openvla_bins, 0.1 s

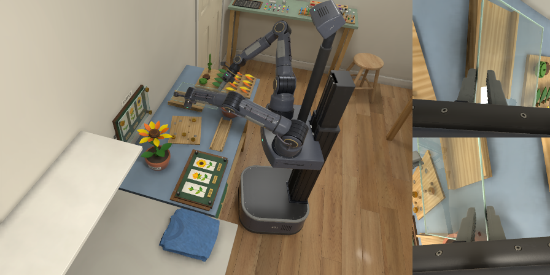R 92 -323 2038, -56 78 29, 31 -13 94, 16. L -115 -227 1950, -14 7 99, 27 -96 10, 16. Base. Camera 1335, 2 -69 -72

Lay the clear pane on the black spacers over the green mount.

128 128 127 128 126 129 23 128 127 126 129 126 129 22 128 128 128
